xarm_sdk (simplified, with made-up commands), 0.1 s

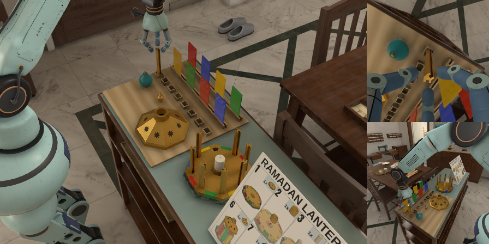R 535 182 151, -1 -1 -100, 100 1 -1, 31, tips 0 -24 147, 21 11 147, -20 12 147. Base. Camera 29 -915 1052, 33 59 -74, 87 -50 -1
arm.set_servo_cartesian([534.6, 181.6, 151.5, -179.7, 0.4, 90.5])
arm.set_gripper_position(187)
arm.move_thumb(0.0, -23.6, 146.6)
arm.move_index(20.7, 11.5, 147.1)
arm.move_middle(-20.3, 12.0, 146.7)
base.move(0.0, 0.0, 0.0)

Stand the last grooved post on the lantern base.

arm.set_servo_cartesian([534.3, 181.4, 134.5, -179.8, 0.4, 90.5])
arm.set_gripper_position(126)
arm.move_thumb(0.0, -19.7, 146.1)
arm.move_index(15.7, 9.0, 146.1)
arm.move_middle(-16.3, 9.5, 145.8)
base.move(-0.1, -0.2, 0.0)
